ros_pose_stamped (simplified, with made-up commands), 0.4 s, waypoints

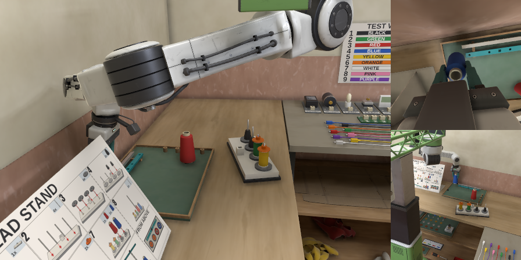R 858 -23 131, 19 0 -98, 3 -100 0, 45. Base. Camera 426 712 548, 20 -90 -38, -98 -20 -4
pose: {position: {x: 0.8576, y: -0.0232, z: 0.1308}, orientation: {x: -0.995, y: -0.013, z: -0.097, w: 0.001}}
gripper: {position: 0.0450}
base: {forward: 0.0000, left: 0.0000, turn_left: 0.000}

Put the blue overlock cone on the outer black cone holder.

pose: {position: {x: 0.7615, y: -0.1285, z: 0.1835}, orientation: {x: -0.995, y: -0.012, z: -0.097, w: 0.002}}
gripper: {position: 0.0351}
base: {forward: -0.0001, left: 0.0000, turn_left: 0.000}
